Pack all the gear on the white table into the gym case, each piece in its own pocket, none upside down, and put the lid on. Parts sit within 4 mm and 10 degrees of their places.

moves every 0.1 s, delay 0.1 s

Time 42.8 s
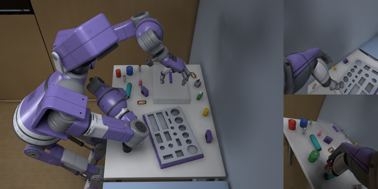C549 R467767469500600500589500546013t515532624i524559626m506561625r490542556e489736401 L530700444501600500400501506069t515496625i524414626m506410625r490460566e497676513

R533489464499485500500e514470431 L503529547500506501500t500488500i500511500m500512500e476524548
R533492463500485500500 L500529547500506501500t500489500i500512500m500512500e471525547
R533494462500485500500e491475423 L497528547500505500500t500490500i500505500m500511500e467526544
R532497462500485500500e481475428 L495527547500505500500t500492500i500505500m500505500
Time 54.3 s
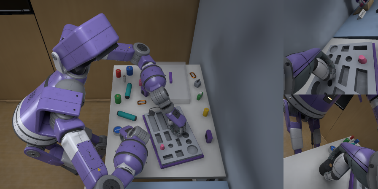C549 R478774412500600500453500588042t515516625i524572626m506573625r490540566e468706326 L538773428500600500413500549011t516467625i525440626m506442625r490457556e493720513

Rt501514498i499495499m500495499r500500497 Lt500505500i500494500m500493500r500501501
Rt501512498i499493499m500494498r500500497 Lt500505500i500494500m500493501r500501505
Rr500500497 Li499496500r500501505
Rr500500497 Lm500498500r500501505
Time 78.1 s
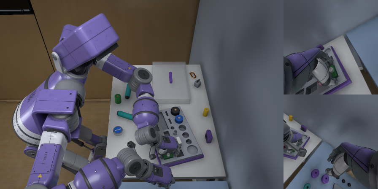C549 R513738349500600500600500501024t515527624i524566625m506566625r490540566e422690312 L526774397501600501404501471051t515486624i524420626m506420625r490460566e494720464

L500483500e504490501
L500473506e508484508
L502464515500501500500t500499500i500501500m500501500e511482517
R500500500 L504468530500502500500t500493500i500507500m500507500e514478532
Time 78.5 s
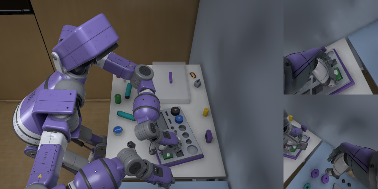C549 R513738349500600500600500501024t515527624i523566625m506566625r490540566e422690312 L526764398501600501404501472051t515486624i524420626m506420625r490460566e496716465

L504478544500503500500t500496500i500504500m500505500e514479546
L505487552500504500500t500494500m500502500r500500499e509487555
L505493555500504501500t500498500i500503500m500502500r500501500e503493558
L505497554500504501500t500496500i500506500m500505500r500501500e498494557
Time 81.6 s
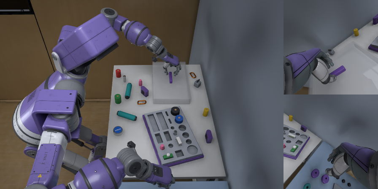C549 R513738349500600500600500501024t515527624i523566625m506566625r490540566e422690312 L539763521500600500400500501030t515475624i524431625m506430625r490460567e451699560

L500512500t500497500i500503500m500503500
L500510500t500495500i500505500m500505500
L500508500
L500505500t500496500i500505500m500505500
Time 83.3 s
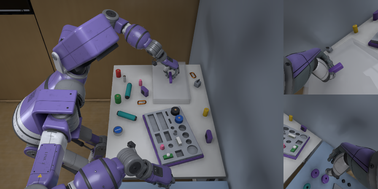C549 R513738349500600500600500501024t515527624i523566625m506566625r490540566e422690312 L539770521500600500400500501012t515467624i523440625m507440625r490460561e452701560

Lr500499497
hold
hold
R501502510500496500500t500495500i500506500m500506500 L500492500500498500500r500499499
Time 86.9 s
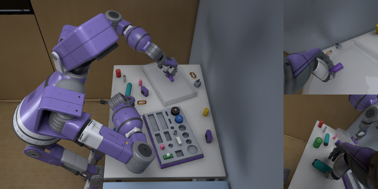C549 R476773460500600500537500593043t515518624i524576625m506576626r490540566e494722366 L537766521500600500408500461012t515467624i523440625m507440625r490458556e456701558

L500503500
L499504499
L500504500
L500504500
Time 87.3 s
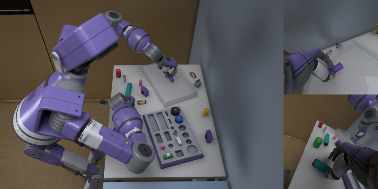C549 R476773460500600500537500593043t515518624i524576625m506576626r490540566e494722366 L537768521501600500408500460012t515467624i523440625m507440625r490458556e456702558

L500504500
L500504500
L500505500t501492498i500504499m499504499r500499499
Lt500497500i500501500m500501500r500499500
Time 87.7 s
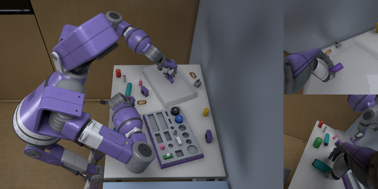C549 R476773460500600500537500593043t515518624i524576625m506576626r490540566e494722366 L537770520501600500408501460012t515467624i523440625m507440625r490458556e457703558

L500499500t500501500i500499500m500499500r500501500
Lt500501500i500498500m500498500r500501501
Lt500502500i500498500m500498500
Lt500502500i500497500m500497500
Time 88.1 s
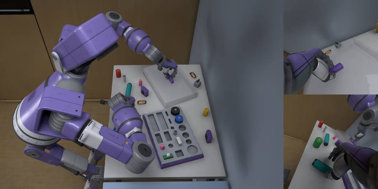C549 R476773460500600500537500593043t515518624i524576625m506576626r490540566e494722366 L537769520501600500408500460015t515469624i523439625m506439625r490458557e457703558

Lt500503500i500497500
Lt500502500i500497500m500497500r500501503
Lr500501505
R500502500 Lt500501500i500498500m500498500r500502506
R500507500 Lr500501506
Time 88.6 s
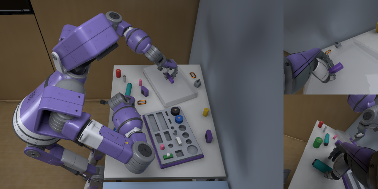C549 R476773460500600500537500593043t515518624i524576625m506576626r490540566e494722366 L537769520501600500408500460021t515471624i523435625m506435625r490459559e457703558

R500511500
R500513500 Lr500500503
R501513500t500506500i500496500m500495500
R500511500
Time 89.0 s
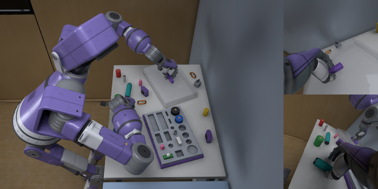C549 R476777460500600500537500593043t515518624i524576625m506576626r490540566e492725366 L537769520501600500408500460023t515472624i523434625m506434625r490460565e457703558

R500508499i500496500m500495500
R500505499t500505500i500496500m500494500
R500502500t500504500i500496500m500495500
Rt500504500i500496500m500494500
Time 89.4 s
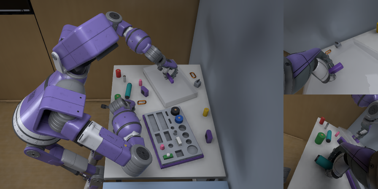C549 R476781460500600500537500593032t515524624i524571625m506570626r490540566e491727365 L537769520501600500408500460023t515472624i523434625m506434625r490460566e457703558

Rt500501500i500496500m500497500
Rt500499499i500496500m500500499
Ri500495500
Rt500506499i500500499m500497499
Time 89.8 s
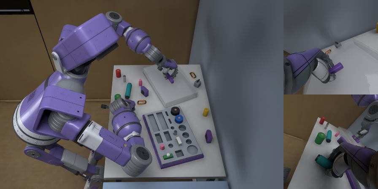C549 R476781460500600500537500593027t515525625i524567625m506567626r490540566e491727365 L537769520501600500408500460023t515472624i523434625m506434625r490460566e457703558

Rt501512498i500499499m500494499r500500498
R500495500t502516497i499497499m500493498r500500497 L499495500
R501486500500501500500t501513497i499495499 L499486500
R506479497500505500500t501511498r500500497 L493479502500503500500
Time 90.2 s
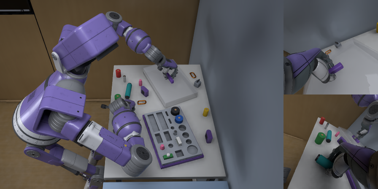C549 R476780460500600500537500593025t515527624i524567625m506566626r490540564e491727365 L537769520501600500408500460023t515472624i523434625m506434625r490460566e457702558

R515474494500511500500m500493498r500500497e506485497 L480475504500509500500
R521476491500515500500 L467479508500514500500t500506500i500494500m500494500
R523482490500517500500r500500497 L459486510500517500500t500511500i500489500m500489500
R524488490500518500500 L456493510500518500500
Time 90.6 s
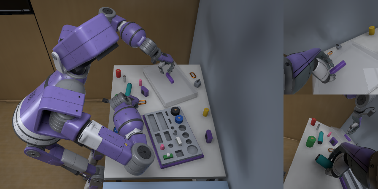C549 R482770458500600500550499587025t516527625i523567625m506566625r490540561e493721364 L529759522501600500404501472025t515473624i523433625m507433625r490460566e446697562

R525491490500519500500t500512497r500501497 L455496510500518500500
R524493490499519500500 L454498511500519501500
R524495490499518499500e501497499 L455499511500519501500e446482496
R525496489500518499500m500493497r500501499e501497499 L454500511499519501500e447481492
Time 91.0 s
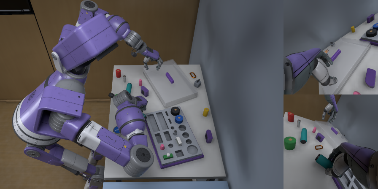C549 R492765453500600500572500569025t515527625i523567625m506566626r490541558e492721362 L509757527501600500400501499044t515483624i523423625m507423625r490460566e422689565

R524497490500518500500e501499499 L455501510499519501500e454478489
R524499489500518500500 L455502511500519501500e460475486
R523501490500518500500r500501499 L456502511500518501500e464474485
R521505491499516500500 L456504511500518501500e467481484
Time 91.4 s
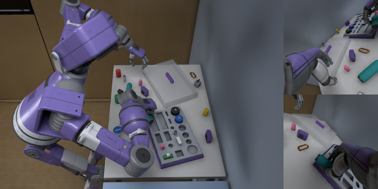C549 R503764449500600500588500547025t515527625i523567625m507566625r490542557e493720361 L489757532500600500404500527045t515483624i523423625m507423625r490460566e401680561

R518509493499513499500 L455506512500518501500e466495483
R512512495500509499500 L456510512500519500500e465508483
R506512497500505500500 L459516510499518500500e470515485
R502510499 L467519507499515500500e481515490
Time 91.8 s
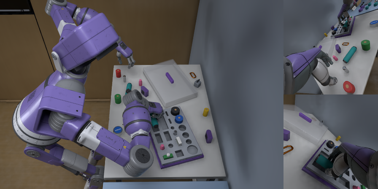C549 R511768445500600500596500529025t515527625i523567625m507566625r490543556e492722362 L470759537500600501414500552045t515483624i523423625m507423625r490460566e386676553

L482518504500508501500e495510498
R500501500 L493515502501503501500
R500501500 L498508501
hold
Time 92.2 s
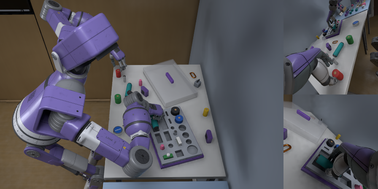C549 R511770445500600500596500527025t515527625i523567625m507566625r490543556e491723362 L461767539500600500422500563045t515483624i523423625m507423625r490460566e381681551

hold
hold
hold
R500501500500499500500 L500501499
R500503500500497499500 L500503499
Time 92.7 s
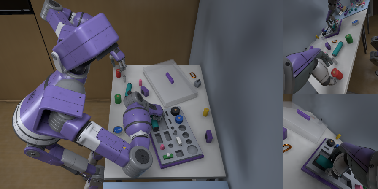C549 R511770445500600500596500527025t515527625i523567625m507566625r490543556e491723362 L460768539500600500423500563045t515483624i523423625m507423625r490460566e381681551

R500505500 L500505500
R500505500499499500500 L500506500
R500504500 L500506500
R500503500 L500505500
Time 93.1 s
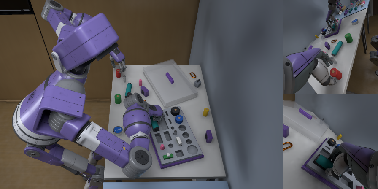C549 R511772445500600499595500530025t515527625i523567625m507566625r490543556e491724362 L460770538500600500423500563045t515483624i523423625m507423625r490460566e382682552

R500503500 L500505500
L500505501
R500501500 L500505501
L500505500
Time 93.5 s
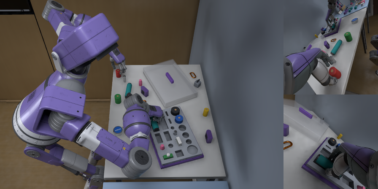C549 R511774445501600499595500530025t515527625i523567625m507566625r490543556e491724362 L460772539500600500423500563045t515483624i523423625m507423625r490460566e383683552

R500501500t500506499i500498500m500496499 L500505499t500495500i500505500m500505500
Rt500501500i500499500m500499500 L500505500
R500501500t500499500i500501500m500501500 L500504500t500495500i500505500m500505500
Rt500498500i500502500m500502500 L500502500t500496500i500505500m500505500
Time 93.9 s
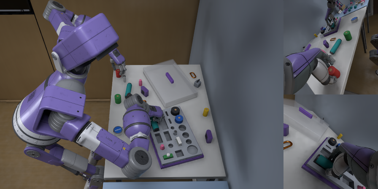C549 R511774445501600499596500530026t515526625i524567625m507567626r490543556e491725362 L460774539500600500423500563037t515479624i523427625m506427625r490460566e384683553

Rt500498500i500503500m500502500 Lt500497500i500505500m500505500
Rt500497500i500503500m500502500 Lt500497500i500505500m500505500
Rt500494500i500504500m500505500r500499503 Lt500496500i500505500m500505500
Rt500493500i500502500r500498506 Lt500496500i500505500m500505500
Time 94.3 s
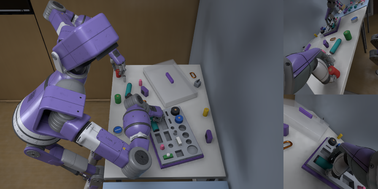C549 R511774445500600499596500530030t515525624i524570625m507569626r490543556e491725362 L460775539500600500423500563028t515476624i523433625m506433625r490460566e384684553

Rm500503500r500497507 Lt500501500i500505500m500501500
Rt500496500i500501500r500499506 Lt500497499i500501499m500501499
Rt500499500r500500504 Lt501492498i500502499m500503498r500500498
Rt500502500r500500503 Lt501486497i499503499m500505498r500500497
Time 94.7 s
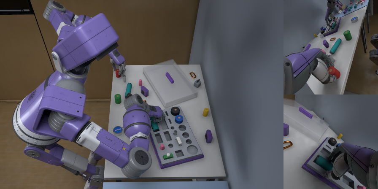C549 R511774445500600499595500530039t515519624i524572625m507572626r490540564e491725362 L460775539500600500423500563026t515476624i524435625m507434625r490460566e384684553

Rr500500502 Lt501488498i499505499
Rm499500499 L500501501r500500497
Li499506498m499506498r500500497
R500500500
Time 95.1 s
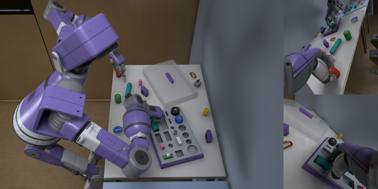C549 R511774445500600499595500530037t515520625i524572625m506572625r490540566e491725362 L460775539500600500423500563024t515473624i524435626m507434625r490460562e384684553

Lr500500497
Rt499501500m501500501
R500499500 L500499500r500499497
R500493500 L501492499
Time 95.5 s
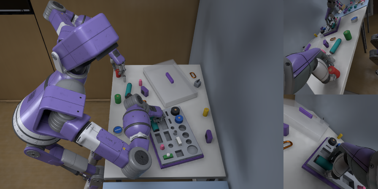C549 R511774445500600499596500530037t515521625i524573625m506573625r490540566e491725362 L460775539500600500423500563024t515474624i523435625m506435625r490460559e384684553

R499484501500499500500 L504482497
R494476505500496500500 L516475490r500499499
R488473511500493500500t500498500i500502500m500502500e510487506 L529473482
R481478518500488500500t500493500i500507500m500507500e510489512 L539478476500499500500
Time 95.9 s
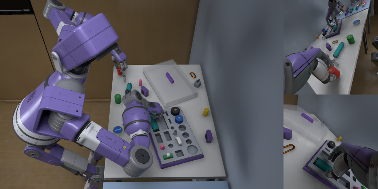C549 R509766446501600499594500533036t515521624i524573625m507573626r490540566e492722362 L465766536500600501423500563024t515474624i523435625m506435625r490459557e384681553

R474486523500484500500i500506500e508494515 L543485472499498500500t500489497r500499499
R471492526500483500500e507498518 L545490470499498500500e543507519
R470495526500483501500e506500520 L546493468500498500500e546515517
R471497525500483501500e505501520 L544495468500498500500
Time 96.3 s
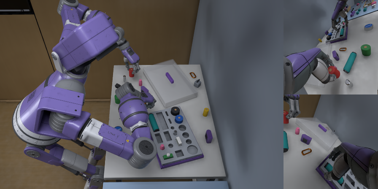C549 R498760457501600499584500554049t514515624i524579625m507579626r490540566e496719369 L484760523500600500421499562024t515474624i523435625m506435625r490457556e401680561

R471498526501483500500e505501522 L544497467499497499500
R471499526501483500500 L543498467
R470500526500482501500 L542498465500498500500
R470501526500482501500 L541498463500498500500
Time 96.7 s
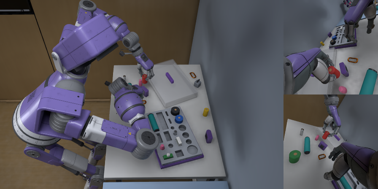C549 R485759468501600500567500574050t514515624i524579625m507579626r490540566e498720379 L503759509500600500420500560024t515474624i523435625m506435625r490457556e423689565

R471502526500483500500 L539498461500498499500
R470503526501483500500 L537498460500497499500
R471504525501483501500e499500525 L535498459
R473508524500484501500e499500524 L533498456500498500500
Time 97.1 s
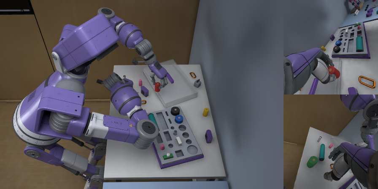C549 R472761480501600500545500589050t514515624i524579625m507579626r490540566e498721391 L520758491500600500418500557024t515474624i523435625m506435625r490457556e447699562

R477512521500486500500e497503521 L531498456500498500500
R483514514501490500500 L528498454500498499500
R491513507501495500500 L526498452500498499500e544507467
R497509502 L524498451500498499500
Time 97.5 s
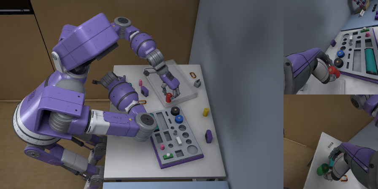C549 R463766488501600500528500596050t514515624i524579625m507579626r490540566e497722400 L533758471499600500416500554024t515474624i523435625m506435625r490457556e470706550

L523498449500498499500
L521499449
L519500449500498500500
L518503449500498500500e527504454
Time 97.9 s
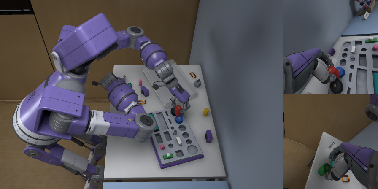C549 R463767488501600500527500596050t514515624i524579625m507579626r490540566e497723400 L543757449500600500415500552024t515474624i523435625m506435625r490457556e487709532

L516506450500498499500e523503453
L513510457
L510513468500499499500
L505514482
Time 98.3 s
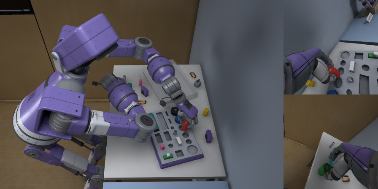C549 R463767488501600500527500596050t514515624i524579625m507579626r490540566e497723400 L550760429499600500413499550024t515474624i523435625m506435625r490457556e497711512

L502512494
L500508499
hold
hold
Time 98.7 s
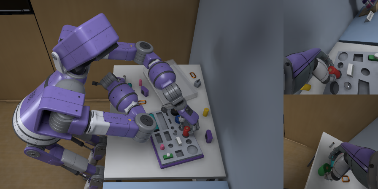C549 R463767488501600500527500596050t514515624i524579625m507579626r490540566e497723400 L551765426500600500413500549024t515474624i523435625m506435625r490457556e498714506

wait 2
R500501500 L500501500
R501503500 L500503499
R501505500 L500505499
R500506500 L500506500
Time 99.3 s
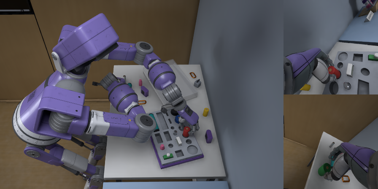C549 R463768488501600500527500596050t514515624i524579625m507579626r490540566e497724400 L551765425500600500413500549024t515474624i523435625m506435625r490457556e497714506

R500506500 L500506500
R500505500 L500505500
R500505500 L500505500
R500506500 L500506500
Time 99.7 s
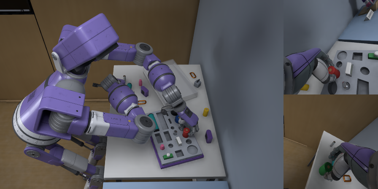C549 R463771488500600500527500596050t514515624i524579625m507579626r490540566e496725399 L551768425500600500413500549024t515474624i523435625m506435625r490457556e497715506

R500506500 L500505500
R500505500 L500505500
R500505500t501507500i500495500m500494500 L500506500
R500505500 L500506500
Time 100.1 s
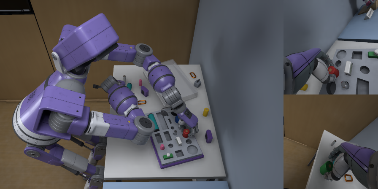C549 R463773488501600500527500596050t514515624i524579625m507579626r490540566e495726399 L551770425500600500413500549024t515474624i523435625m506435625r490457556e497717506

R500504500i500495500m500494500 L500505500t500494499i500503500m500503500
Rt500505500i500495500m500494500 L500505500t500499500i500501500m500501500
Rt500504500i500495500m500494500 L500504500t500501500i500499500m500499500
Rt500504500i500495500m500494500 L500502500t500502500i500498500m500499500
